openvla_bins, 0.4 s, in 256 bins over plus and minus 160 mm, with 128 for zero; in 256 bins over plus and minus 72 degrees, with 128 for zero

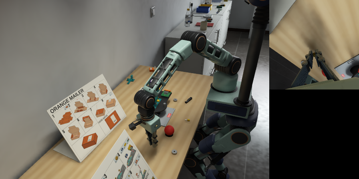R 90 260 1140, 17 78 61, -65 -37 66, 12. Base. Camera 865, -4 -86 -50

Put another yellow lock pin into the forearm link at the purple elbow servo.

150 60 165 134 89 88 0 128 128 128
